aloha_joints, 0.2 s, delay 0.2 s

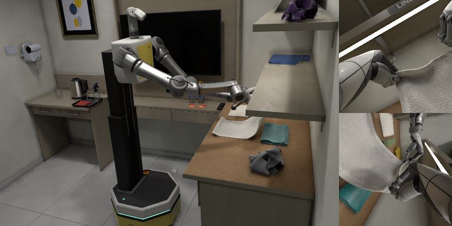R joints 62 13 -42 44 76 -33 -94, 901 -7 193, 76 6 -64, -8 100 0, 0, tips 18 47 132, 26 54 136, 7 48 134, -11 51 131. L joints 38 4 0 51 -11 2 23, 899 202 197, 77 -17 -61, -62 2 -78, 0, tips 18 -48 133, 24 -61 137, 5 -56 135, -11 -51 132. Torso joints 865. Base. Camera 1053 -1789 887, -37 85 -36, 92 37 -7
[0.659, 0.072, -0.007, 0.887, -0.198, 0.043, 0.407, 0.00, 0.018, -0.048, 0.133, 0.024, -0.061, 0.137, 0.005, -0.056, 0.135, -0.011, -0.051, 0.132, 1.083, 0.221, -0.739, 0.767, 1.318, -0.575, -1.646, 0.00, 0.018, 0.047, 0.132, 0.026, 0.054, 0.136, 0.007, 0.048, 0.134, -0.011, 0.051, 0.131, 0.865, 0.000, 0.000, 0.000]

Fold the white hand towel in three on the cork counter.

[0.659, 0.072, -0.007, 0.887, -0.198, 0.043, 0.407, 0.00, 0.021, -0.074, 0.119, 0.021, -0.040, 0.127, 0.005, -0.047, 0.130, -0.011, -0.051, 0.132, 1.074, 0.230, -0.745, 0.794, 1.299, -0.575, -1.618, 0.00, 0.020, 0.070, 0.120, 0.019, 0.034, 0.126, 0.006, 0.042, 0.130, -0.011, 0.052, 0.132, 0.865, 0.000, 0.000, 0.000]
